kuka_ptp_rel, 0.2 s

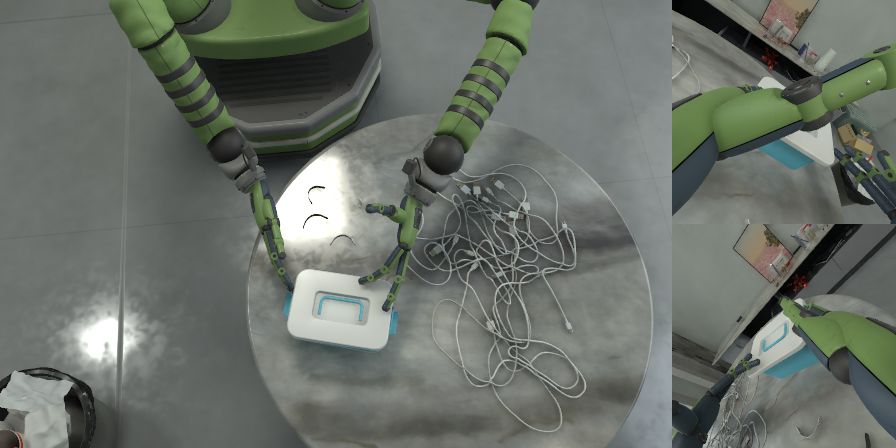R joints -24 46 -9 108 165 41 -96, 731 92 584, 34 91 -23, 92 -37 -14, 29, tips 62 122 85, 27 162 112, 5 170 123. L joints 51 62 66 94 120 -11 -121, 776 164 571, 15 -90 -42, -98 -20 7, 107, tips 144 -20 46, 23 -109 144, 13 -173 118. Torso joints 19. Camera 1185 122 1777, -36 1 -93, 9 100 -3

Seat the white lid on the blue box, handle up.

R: GRIP(28.3)
R: SET_middle({middle_x 0.5, middle_y 0.6, middle_z -1.3})
L: GRIP(105.7)
L: SET_middle({middle_x -8.0, middle_y -0.2, middle_z 0.1})
